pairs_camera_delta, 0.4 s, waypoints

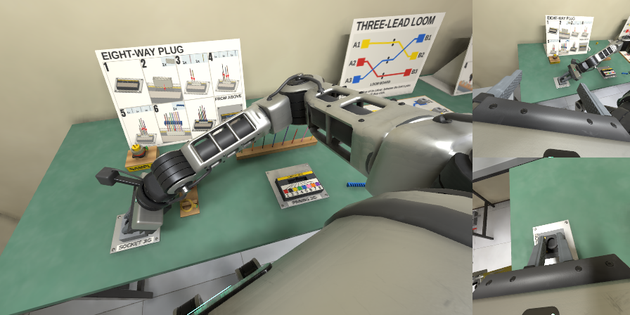R -246 149 399, -66 59 46, -24 -75 62, 22. L -373 108 -11, 7 -34 94, 99 14 -2, 110. Base. Head -29 50. Camera 447, 0 -64 -77

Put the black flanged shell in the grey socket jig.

R: position x=+0 y=-1 z=-1 rotation rx=+0.0 ry=+0.1 rz=-0.1 grip=+15 | L: position x=+0 y=+0 z=+0 | base forward=+0 left=+0 turn_left=+0.0 | head pan=+0.1 tilt=-0.1
